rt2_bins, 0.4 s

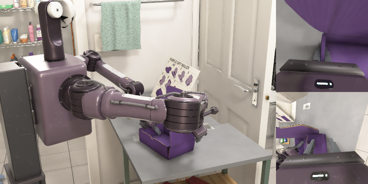R 564 -156 110, 42 48 -77, 1 -85 -53, 49. L 555 111 19, 56 2 -83, 3 -100 0, 10. Base. Camera -249 -1076 716, 48 82 -32, 85 -52 -4

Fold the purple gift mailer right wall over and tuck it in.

0 127 143 127 128 128 128 120 128 128 128 128 128 128 235 128 128 128
